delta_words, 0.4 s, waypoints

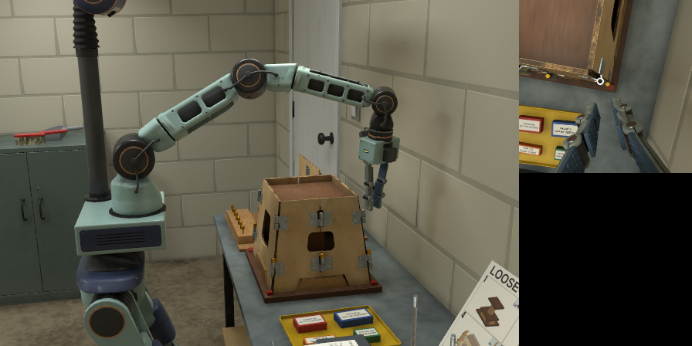R 303 471 1504, -5 99 10, 82 -2 57, 20. Base. Camera 742, 0 25 97, 100 2 0

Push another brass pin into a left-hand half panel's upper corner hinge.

R left 67 up 68 away 59 tipnear 1 cw 24 open 4 B500500500
